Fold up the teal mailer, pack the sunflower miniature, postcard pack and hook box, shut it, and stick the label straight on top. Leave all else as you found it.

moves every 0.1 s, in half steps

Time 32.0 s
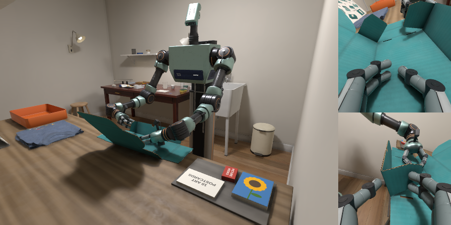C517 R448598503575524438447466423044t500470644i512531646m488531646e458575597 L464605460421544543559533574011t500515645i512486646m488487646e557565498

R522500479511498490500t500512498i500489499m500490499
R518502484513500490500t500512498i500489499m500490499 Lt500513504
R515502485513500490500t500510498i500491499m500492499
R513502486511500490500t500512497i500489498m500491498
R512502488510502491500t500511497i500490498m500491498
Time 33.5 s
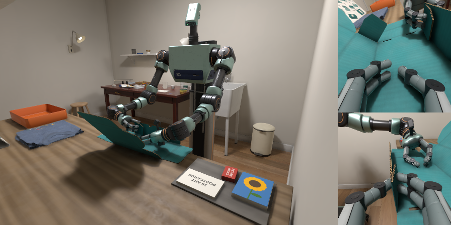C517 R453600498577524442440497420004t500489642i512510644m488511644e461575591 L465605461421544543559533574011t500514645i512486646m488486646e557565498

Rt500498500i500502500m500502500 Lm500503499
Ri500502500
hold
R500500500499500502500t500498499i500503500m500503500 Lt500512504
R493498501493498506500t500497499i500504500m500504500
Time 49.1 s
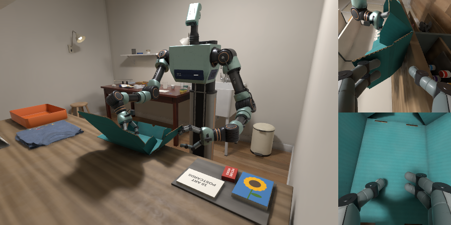C517 R451604475544583467455489412035t500474645i512526646m488526647e468561561 L513596450401512505512599499052t500535645i512466647m488466646e614576515

Rm500506501 L458470490498534486500t500502500i500495500m500498500
L457474490498532486500i500495500
L456476491497532483500t500502500i500495500m500498500
Rt500493502m500506502 L455478493495532482500
Rm500506502 L452482494495532482500t500502500i500495500m500498500
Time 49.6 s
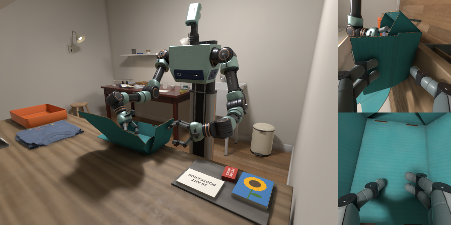C517 R451604475544583467455489412035t500473645i512526646m488526646e468561561 L502590448410527534525596490057t500537645i512462646m488464646e595573499

L451484498493532482500i500496501
L449486506491528481500t500502501m500498501
R501522507 L447488516487522479500
L442496527486514476500i500499500m500499500
Rm500507503 L435504537484506473500i500500499
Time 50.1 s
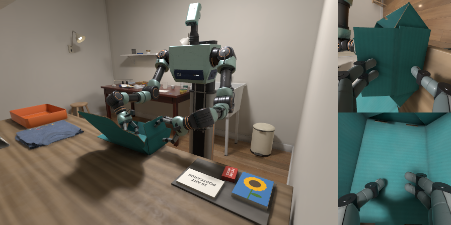C517 R451604475544583467455489412035t500473645i512526646m488526646e468561561 L488588453426547548540588474062t500539646i512459647m488462647e574566492

L449504532486500478500i500501500
L476502515i500501500m500499500
Rt500493502 L508500497501496503500i500502500
L536498479508492512500i500503500m500497501
L556498468510486517500
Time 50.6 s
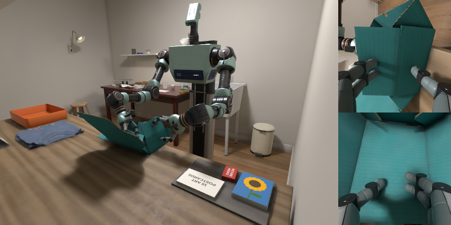C517 R451604475544583466455489412035t500473645i512526646m488525647e468561561 L488588453424549544542587475061t500539646i512460647m488462647e572568494

L561502466512482518500i500503500m500499500
Rt500493502 L558508467510480517500i500503500m500501500
Rm500508502 L555516470507478518500i500502500
L548520475506474516500
L536522483505472513500
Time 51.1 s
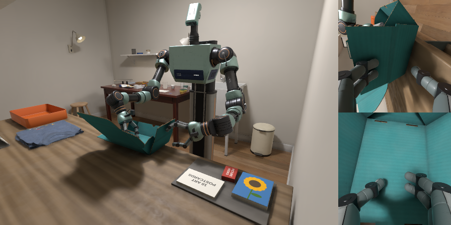C517 R451604475544583467455489412035t500474645i512526646m488526647e468561561 L503591444410533529531595490059t500539646i512463647m488462647e592571496

L527524488503470512500i500499500
L527526488502470514500
L519520491501476512500
Rm500508502 L509510495i500499500
hold
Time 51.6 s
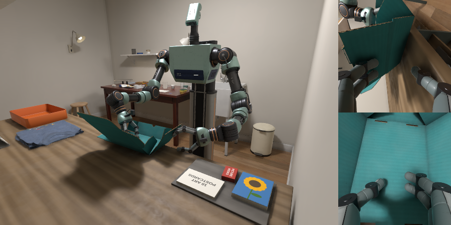C517 R451604475544583467455489412035t500474645i512526646m488526647e468561561 L508595442404524512524597497060t500539646i512463647m488462647e603574504

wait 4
L497498503
hold
hold
Rm500509502
hold
R501516507t500488502i500504501m500513502
R499484508t500477501i500513501m500523501
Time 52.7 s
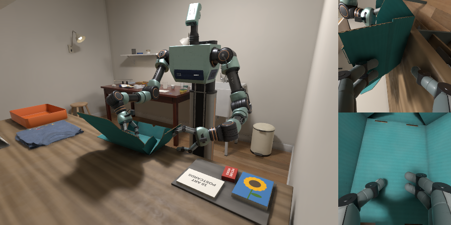C517 R451604475544583467455489412036t500474645i512527646m488527647e468561561 L508595442404524512524597497060t500539646i512463647m488462647e603574504

R494444508502500496500t500466498i500520500m500535498
R485414509493500486500t500469497i500526500m500528497
R476410514490502474500t500478498i500528499m500521498
R467424516487502461500t500481500i500528499m500514500
R460438515483502453500i500521499m500513501
